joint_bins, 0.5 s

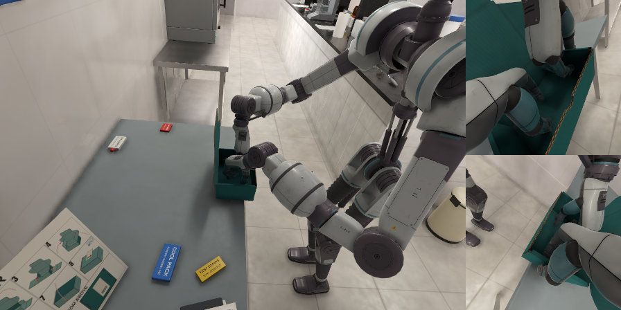R joints 36 35 -46 108 55 -84 -42, 519 -115 826, 4 -31 -95, 1 95 -31, 0, tips 22 45 150, 25 70 151, 9 57 79. L joints 26 30 -44 112 25 -65 13, 542 18 803, 0 -1 -100, -80 60 -1, 28, tips 22 -25 153, 22 -93 155, 9 -54 93. Torso joints 559. Base. Camera 605 800 1575, -4 -78 -63, -100 -1 8

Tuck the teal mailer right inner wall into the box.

106 140 156 125 180 166 91 0 128 134 126 129 123 127 128 128 128 128 128 128 128 128 128 128 33 127 119 127 129 140 127 128 129 125 128 128 128 128
